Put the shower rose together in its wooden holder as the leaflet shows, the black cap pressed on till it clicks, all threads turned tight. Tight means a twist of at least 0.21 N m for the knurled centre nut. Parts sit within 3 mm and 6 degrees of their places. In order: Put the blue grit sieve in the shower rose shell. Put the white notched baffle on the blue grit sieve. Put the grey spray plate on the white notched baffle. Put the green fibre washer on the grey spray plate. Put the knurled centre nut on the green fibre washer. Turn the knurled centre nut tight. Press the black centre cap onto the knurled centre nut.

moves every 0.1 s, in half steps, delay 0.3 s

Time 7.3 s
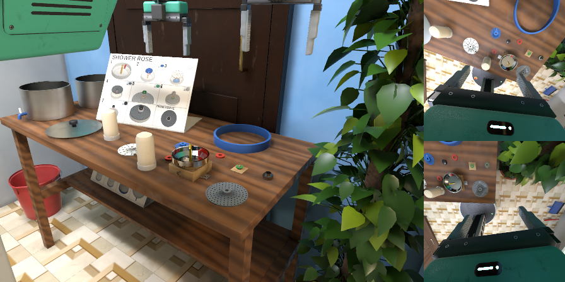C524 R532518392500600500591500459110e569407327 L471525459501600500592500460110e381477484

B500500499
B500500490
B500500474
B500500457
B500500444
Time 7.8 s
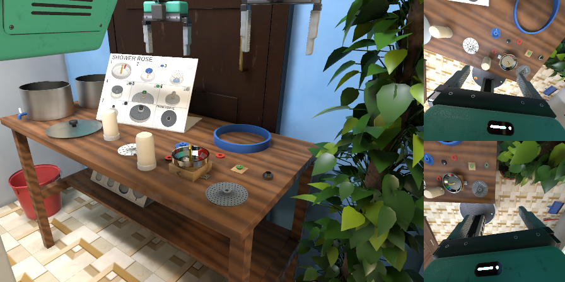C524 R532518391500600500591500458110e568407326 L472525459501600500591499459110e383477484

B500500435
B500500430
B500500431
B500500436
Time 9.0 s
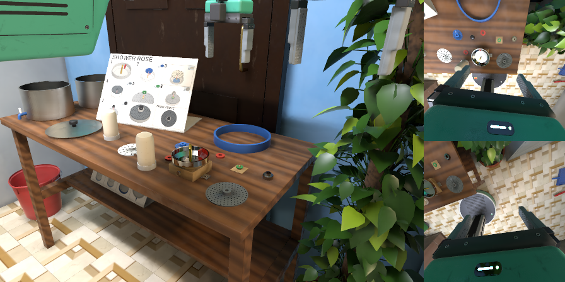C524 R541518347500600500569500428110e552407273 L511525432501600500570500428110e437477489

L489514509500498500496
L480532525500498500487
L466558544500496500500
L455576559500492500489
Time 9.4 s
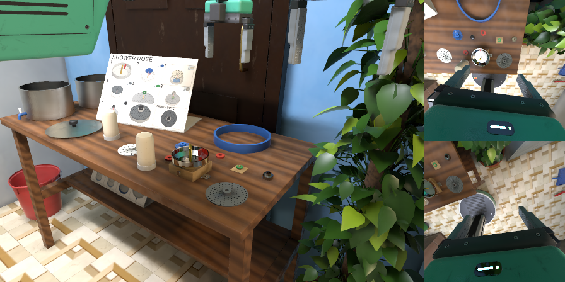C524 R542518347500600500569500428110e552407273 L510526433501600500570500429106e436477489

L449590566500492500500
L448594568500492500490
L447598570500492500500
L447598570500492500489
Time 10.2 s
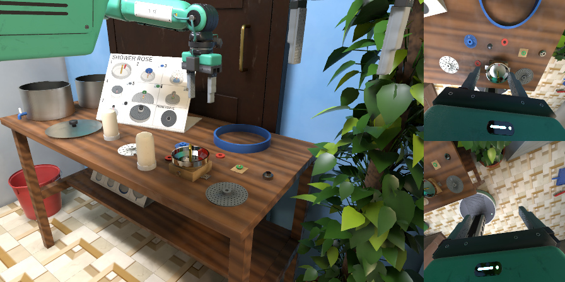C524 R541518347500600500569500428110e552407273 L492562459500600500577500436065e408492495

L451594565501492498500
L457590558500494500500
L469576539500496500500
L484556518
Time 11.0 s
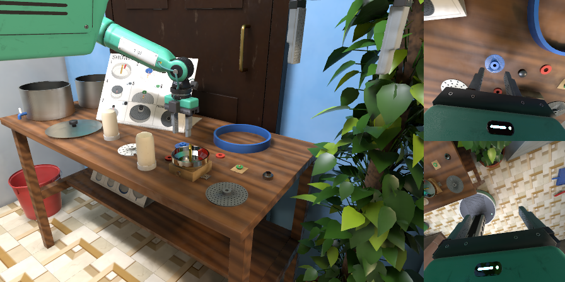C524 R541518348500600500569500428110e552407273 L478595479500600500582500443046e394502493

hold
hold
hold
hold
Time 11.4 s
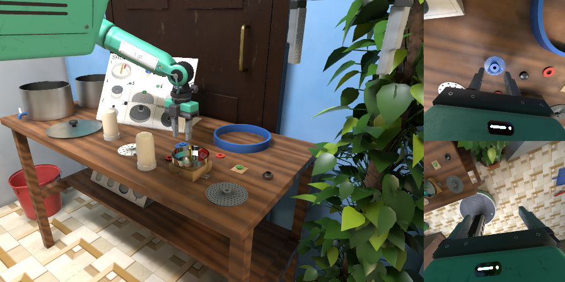C524 R541518348500600500569500428110e552407273 L478597479500600500582500443046e395503493

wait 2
L497496497
hold
L498498499
hold
L500502500
L499512502
L501526502
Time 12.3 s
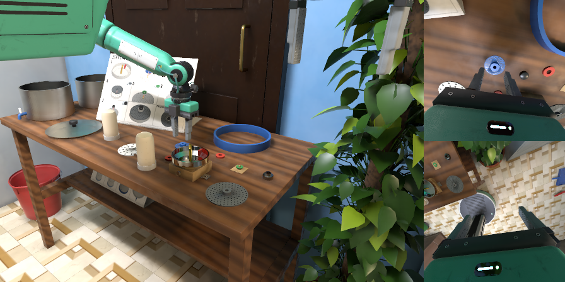C524 R541518348500600500569500428110e552407273 L478597479500600500582500443046e394503493

L501530502
L500526500501500498460
L498516499502500499460
L498506499502498501460
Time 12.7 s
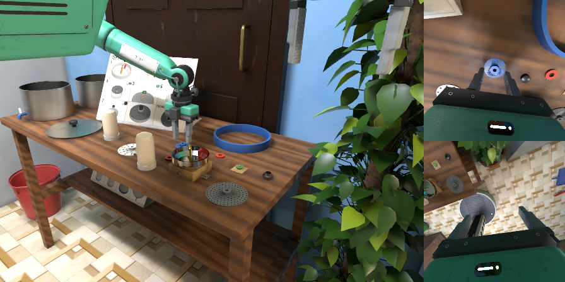C524 R541518348500600500569500428110e552407273 L479601479500600500582500443046e396505492

L500498500500500500479
L498496499
L498480499500500500500
L499460496500496500500
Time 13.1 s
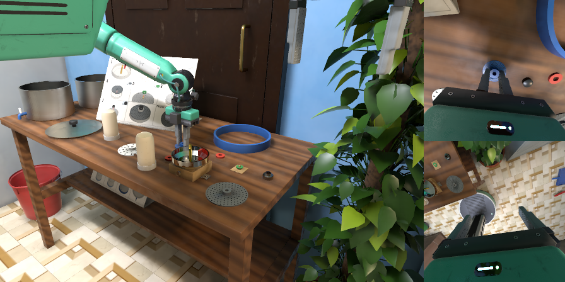C524 R541518347500600500569500428110e552407273 L479603479500600500582500443021e396506491

L503434484500480500500
L505422468500460500500
L511430449500436500500
L512450433500416500500
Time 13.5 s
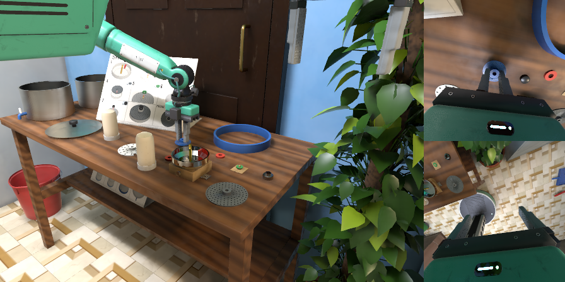C524 R541518348500600500569500428110e552407273 L479596478500600500585500448020e395503493

L515464423500406500500
L515470423500404500500
L515472423500404500500e530528484
L515472423502404501500
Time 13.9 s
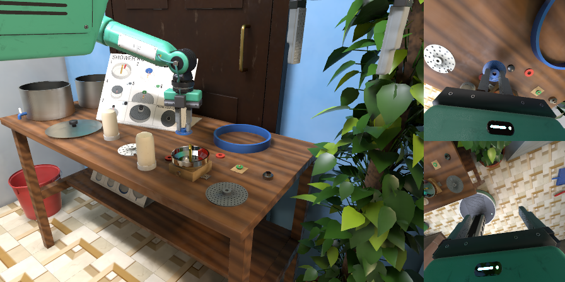C524 R541518347500600500569500428110e552407273 L481584466500600500600500500020e396504492

L515470423502404501500
L513472424500406500500
L514474427500408500500
L513480431500414500500
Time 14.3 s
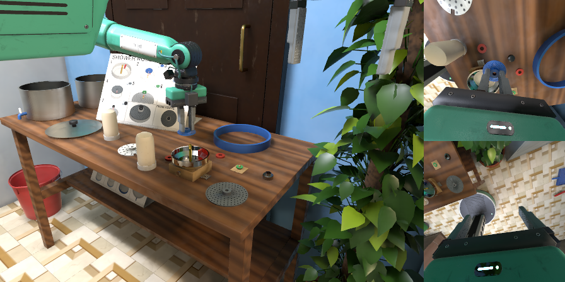C524 R541518347500600500569500428110e552407273 L485579450500600500577500564020e401511488

L509498450500438500500
L504516472500462500500
L501520490500482500500
L497516495
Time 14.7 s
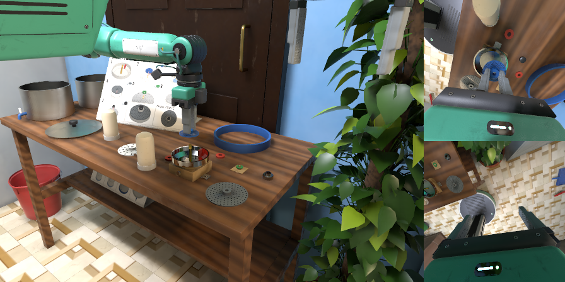C524 R541518347500600500569500428110e552407273 L488575436500600500529500596020e407519482

L496508499
L498504499
hold
hold
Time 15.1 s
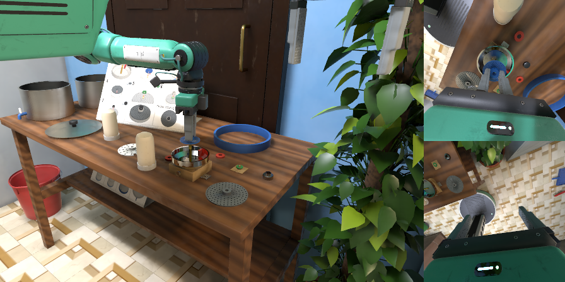C524 R541518347500600500569500428110e552407273 L488579435499600500521501598020e407522481

hold
L497506503
L499514504
L499518504501500498500
L498516499
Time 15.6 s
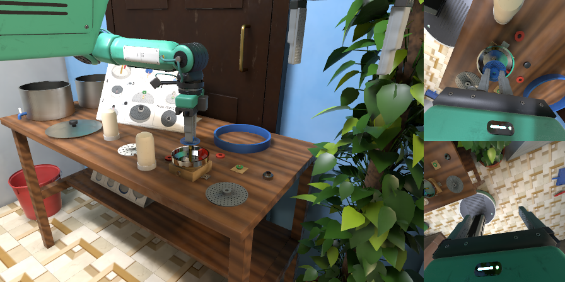C524 R541518347500600500569500428110e552407273 L488580435500600500522501598020e407522481

L496518499
L498518499
L498512499
hold
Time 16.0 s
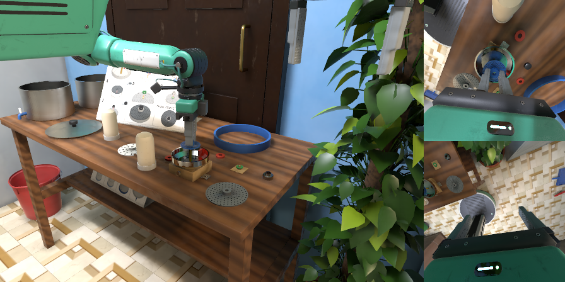C524 R541518347500600500569500428110e552407273 L488584435500600500522500598021e406523480

hold
hold
L498514501
L498528501
L498538499
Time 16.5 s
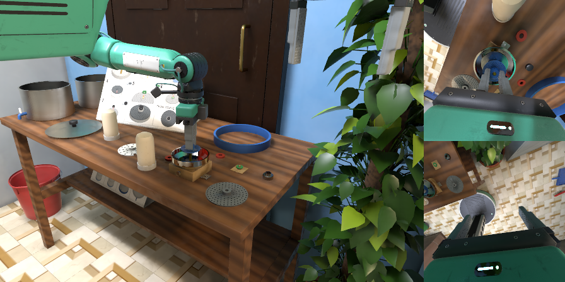C524 R541518347500600500569500428110e552407273 L488585435500600500522500598020e406524479

L498536499
L498530499
L498520499500500500517
hold
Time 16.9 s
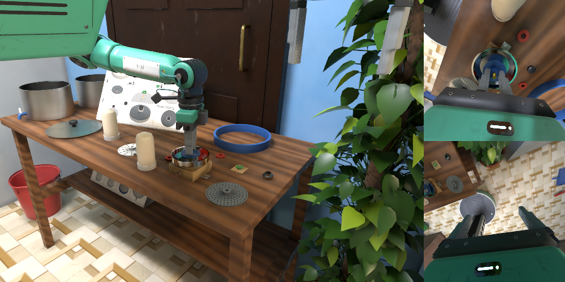C524 R541518347500600500569500428110e552407273 L488592436500600500522500598021e406526478

hold
L498498499
L498496499
L498478499
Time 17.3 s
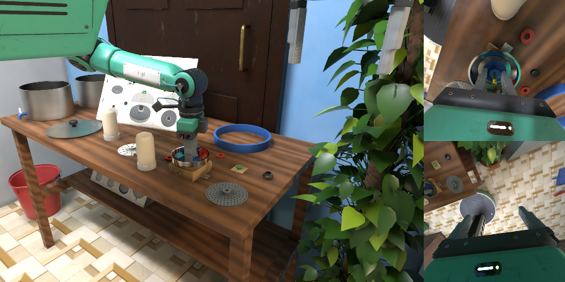C524 R541518347500600500569500428110e552407273 L488595436500600500522500598037e406527477

L498454501
L495422503
L487400509500500500503
L461402526
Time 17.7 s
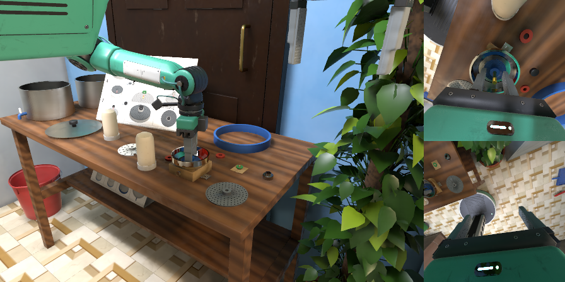C524 R541518347500600500569500428110e552407273 L488591436500600500522500598037e406525478

L430420546
L406452563
L392476572500500500505
L387490575
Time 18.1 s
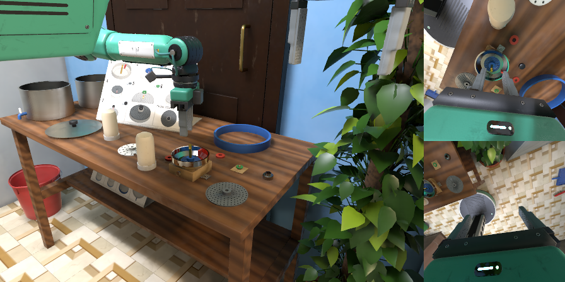C524 R542518347500600500569500428110e552407273 L481572440500600500522500598037e399517485

L390492573
L392496574
L392504572
L404534563
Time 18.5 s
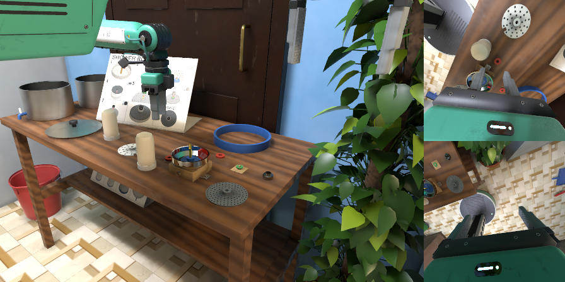C524 R541518348500600500569500428110e552407273 L459568456501600500522500598042e372506490

L422566551499498502503
L451594531
L477604514500500500500
L496590501e516534495
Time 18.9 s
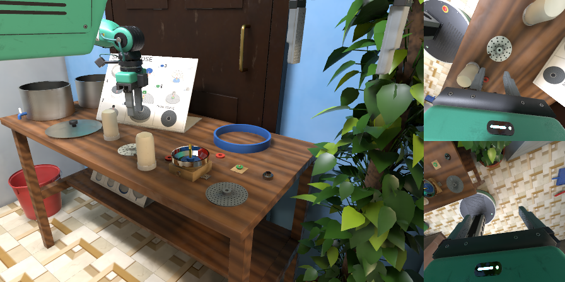C524 R541518347500600500569500428110e552407273 L439575469500600500522500598046e352496487

L499562498e518524497
L499536498
L497520497
L501510498
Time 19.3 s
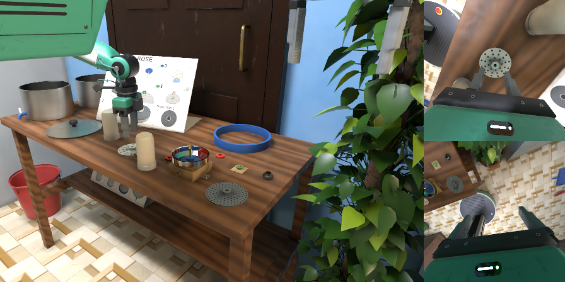C524 R541518348500600500569500428110e552407273 L437594471500600500522500598045e353501485

L501504498
hold
hold
hold
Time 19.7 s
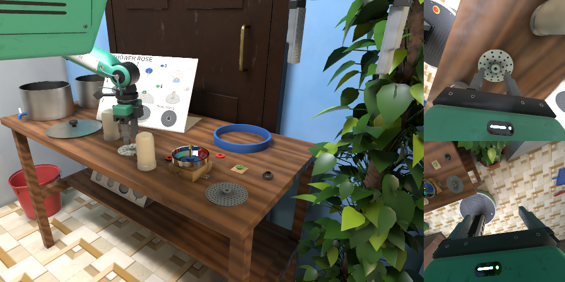C524 R541518348500600500569500428110e552407274 L437597471500600500522500598045e353503485

L499514502
L499530504
L497536503
L498528501502500501460
L498516499502500501460
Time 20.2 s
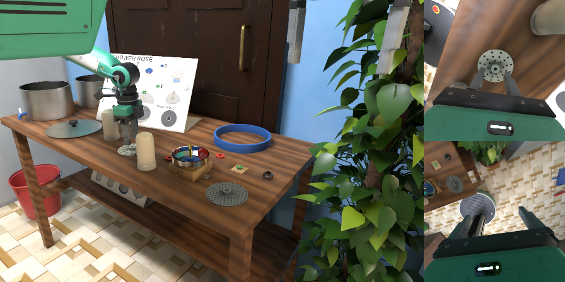C524 R541518348500600500569500428110e552407274 L437599471500600500521500598045e354504485

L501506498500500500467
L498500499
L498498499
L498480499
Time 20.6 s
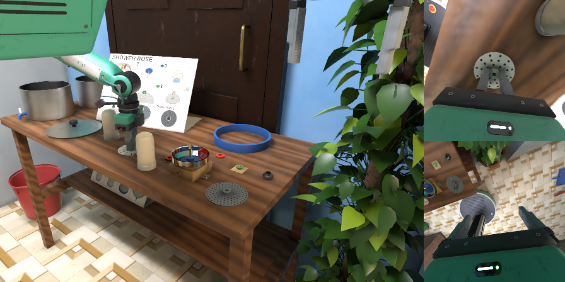C524 R541518348500600500569500428110e552407274 L437604472500600500521500598022e355506484

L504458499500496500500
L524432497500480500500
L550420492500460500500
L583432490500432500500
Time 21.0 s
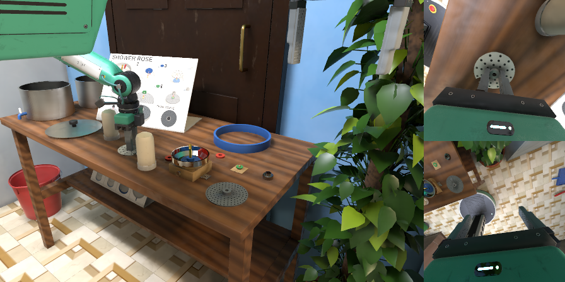C524 R541518348500600500569500428110e552407274 L437602472500600500521500598022e354504484

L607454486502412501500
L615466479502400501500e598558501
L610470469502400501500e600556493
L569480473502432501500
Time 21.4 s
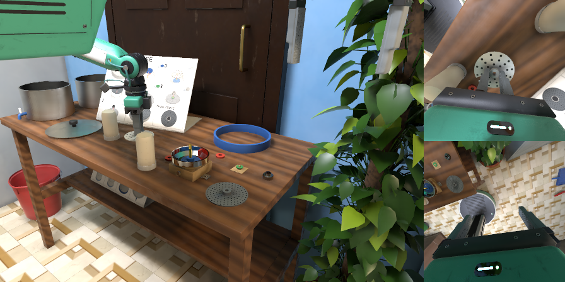C524 R541518347500600500569500428110e552407274 L449588471500600500485500599017e364509486

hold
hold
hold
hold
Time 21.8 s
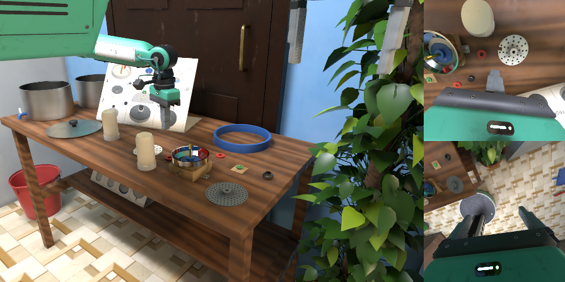C524 R542518348500600500569500428110e552407274 L467583466499600500434499575000e377516485

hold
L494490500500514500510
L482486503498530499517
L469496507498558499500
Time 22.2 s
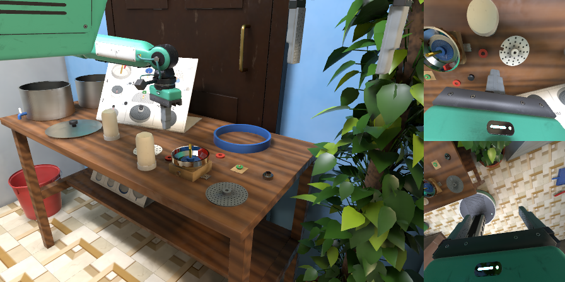C524 R541518348500600500569500428110e552407273 L467583466500600500434500575000e377516485

L455514509498582499513
L451524510498596499500
L448528512498600499513
L450532512501598498500
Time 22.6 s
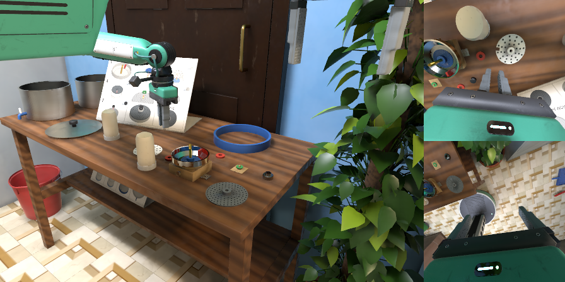C524 R541518347500600500569500428110e552407273 L463582467500600500459500591027e372512487

L455536511501590498500
L467540507500564500500
L482538503498536499500
L494530500498514499500
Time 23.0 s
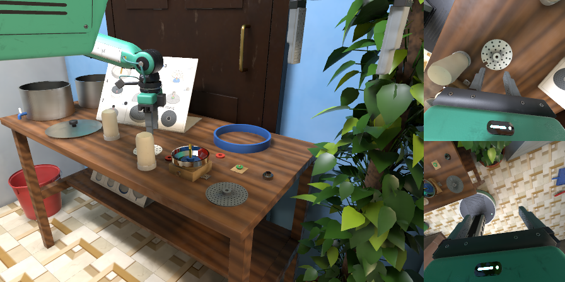C524 R541518348500600500569500428110e552407273 L453589469500600500528500596043e365506487

L498518499500504500503
L499510498
hold
hold
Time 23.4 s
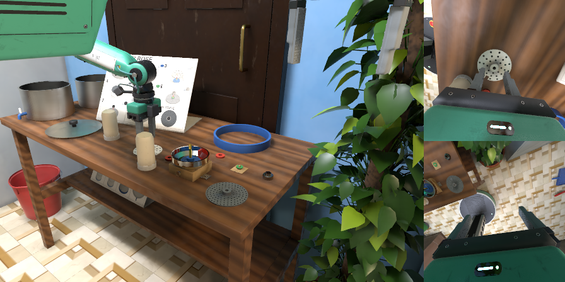C524 R541518348500600500569500428110e552407273 L450596470500600500550500587044e365507487

hold
L500516500500508500500
L500532500500516500500
L499536498500514500500
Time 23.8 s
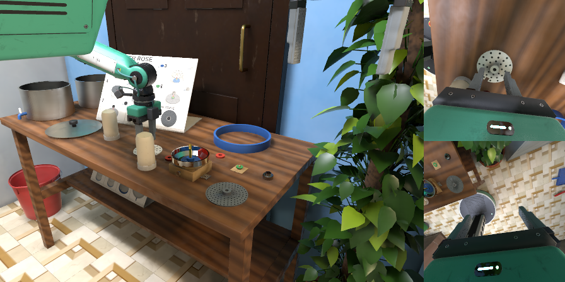C524 R541518348500600500569500428110e552407273 L450597470500600500550500587046e365508487

L499528498500508500460
L499516498500502500460
L500504500500500500466
hold
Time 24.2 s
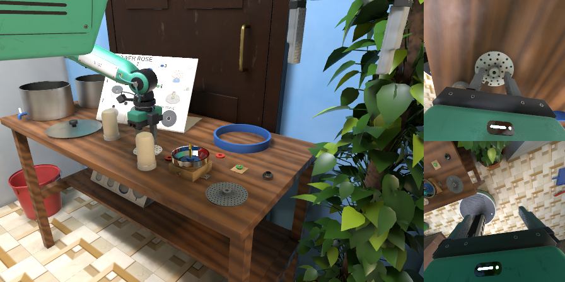C524 R541518348500600500569500428110e552407274 L450603470500600500557500582045e367510486

L498496499
L499482498
L498460499
L500428500e489464515
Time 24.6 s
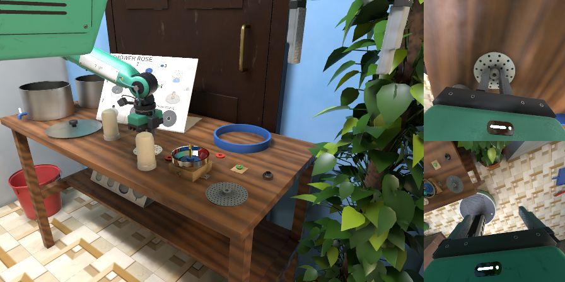C524 R541518347500600500569500428110e552407273 L450604470500600500557500582021e367511486

L501402498
L506386494500492500500
L515386486500478500500
L535404467500450500500
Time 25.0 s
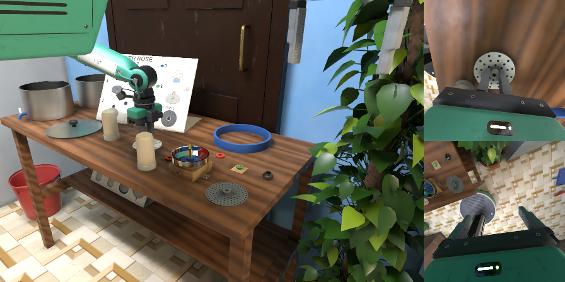C524 R541518348500600500569500428110e552407274 L450594470500600500557500582021e365504488

L555434450499424502500
L567466437501408502500
L570490435502404501500
L570504435502402501500e584562479
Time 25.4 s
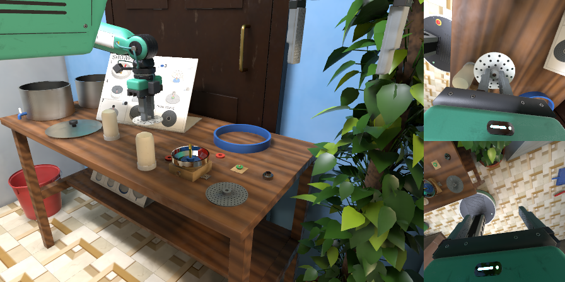C524 R541518348500600500569500428110e552407274 L455573466500600500535500594021e368503490

L568508435500400500500e583564473
L568508433502402499500e582566464
L568510435502402499500
L567510437502404499500
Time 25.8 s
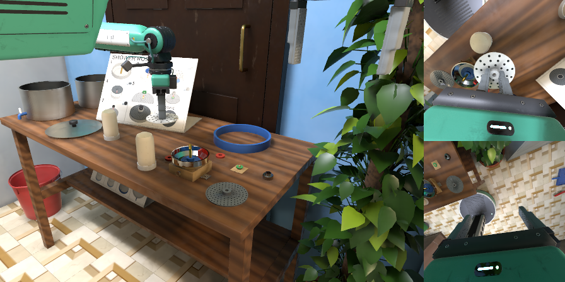C524 R541518348500600500569500428110e552407274 L470571453499600500467500595021e385515486

L561514443500412500500
L541522460500440500500
L518528481501470498500
L502526492501490498500
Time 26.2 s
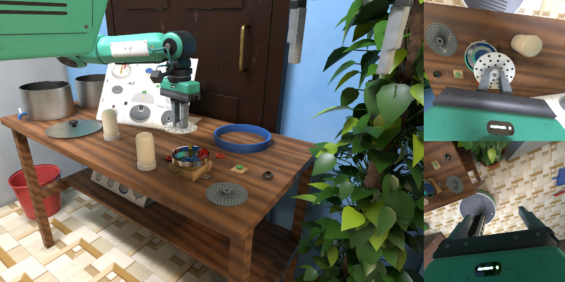C524 R541518347500600500569500428110e552407273 L484574439500600500414500552021e401529476

L498516499
L498508501
L498504501
hold
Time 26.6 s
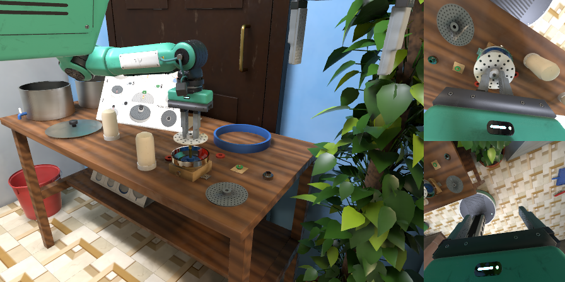C524 R541518347500600500569500428110e552407273 L488579435500600500405500533021e403533472

hold
hold
hold
hold
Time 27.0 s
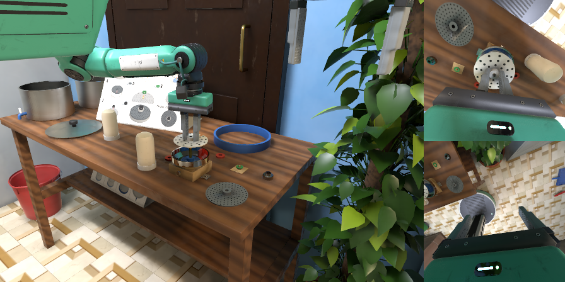C524 R541518347500600500569500428110e552407273 L488580436500600500406500533021e403533472

L496500501
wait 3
L496508499500494500500
L496518501500490500500
L496526501500492500500
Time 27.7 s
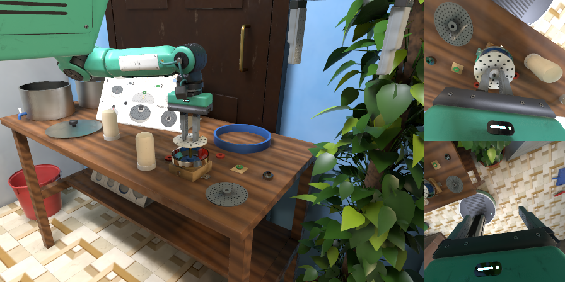C524 R541518347500600500569500428110e552407273 L488580436500600500406500533021e402533472

L498530501
L498536499
L498538499
L498534499
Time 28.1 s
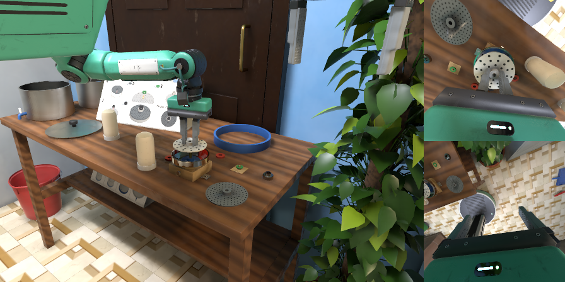C524 R541518347500600500569500428110e552407273 L488585436500600500404500528021e401535470

L498524499
L498512499
hold
hold
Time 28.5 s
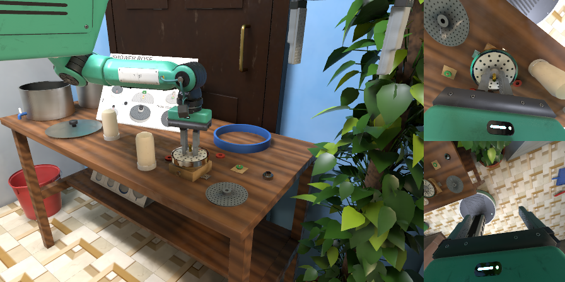C524 R541518347500600500569500428110e552407273 L488592436500600499404500528021e400536469

L498498499500500500517
hold
hold
hold
L498496501
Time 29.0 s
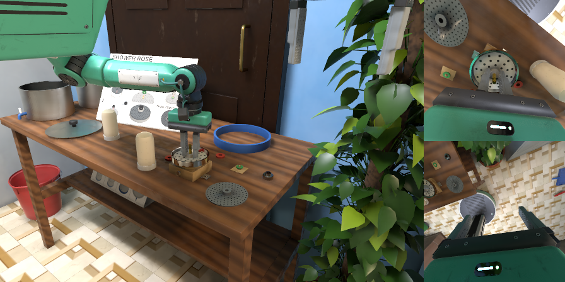C524 R541518347500600500569500428110e552407273 L488593436500600500404500528033e400537468

L498478501
L498454499
L504422493
L513408483500500500503
